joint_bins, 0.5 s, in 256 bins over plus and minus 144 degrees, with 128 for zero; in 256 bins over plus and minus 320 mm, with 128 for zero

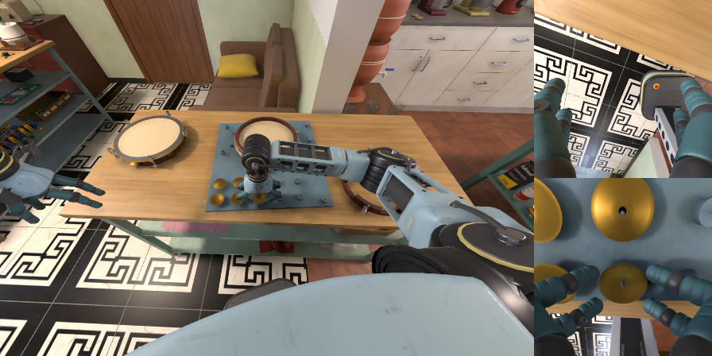R joints 56 33 -72 109 -117 97 -6, 409 -85 19, 0 0 -100, -25 -97 0, 39, tips 19 -27 112, 19 28 112, -19 28 112, -19 -28 112. L joints 111 73 -111 100 -84 89 -65, 461 387 153, 0 0 -100, 0 -100 0, 112, tips 19 66 131, 19 -66 131, -19 -66 131, -19 66 131. Torso joints 679. Base. Head -18 54. Camera 123 -21 549, 55 -18 -82, -30 -95 0

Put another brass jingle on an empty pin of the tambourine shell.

128 128 128 128 128 128 128 89 128 128 128 128 128 128 128 128 128 128 128 128 128 128 128 128 128 128 128 255 128 128 128 128 128 128 128 128 128 128 128 128 128 128 128 128 128 128
